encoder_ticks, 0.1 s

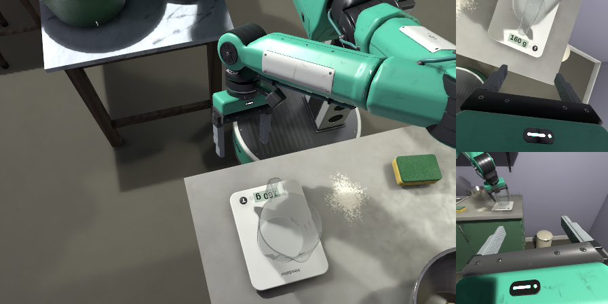R joints 47 37 -28 110 -67 56 -48, 566 -76 207, 10 99 -7, 98 -8 18, 110. L joints -15 125 21 136 -86 89 159, 403 414 133, 10 49 -86, 96 17 21, 93. Torso joints 566. Camera 525 740 860, -11 -39 -91, -97 25 1
2578,2465,1729,3302,1286,2680,1500,110,1882,3473,2289,3592,1073,3062,3859,93,566

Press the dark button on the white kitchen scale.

2579,2465,1729,3302,1285,2680,1501,110,1866,3516,2334,3600,1125,3055,3890,110,566
